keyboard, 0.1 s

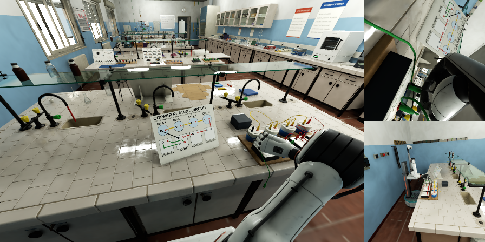R 501 589 625, 15 29 94, -98 -3 17, 0, tips 24 58 154, 26 75 157, 10 61 96, -14 57 86, -30 57 77. Base. Camera 1599, 0 58 81, 100 0 0

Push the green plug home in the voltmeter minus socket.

> f2 middle 0 0 -1 ring 0 0 -1 little 0 0 -1
